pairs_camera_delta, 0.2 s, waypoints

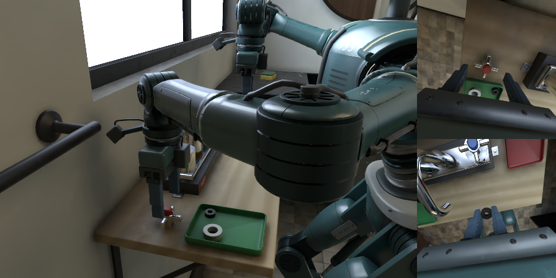R 100 -106 805, 0 92 38, 25 -37 89, 21. L -80 114 592, -1 92 38, 25 -37 90, 72. Base. Camera 392, 1 -92 -38

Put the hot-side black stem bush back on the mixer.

R: position x=-23 y=-26 z=-34 rotation rx=+0.0 ry=-0.1 rz=+0.0 grip=-8 | L: position x=+0 y=+0 z=+0 rotation rx=+0.0 ry=+0.0 rz=-0.1 | base forward=+0 left=+0 turn_left=+0.0
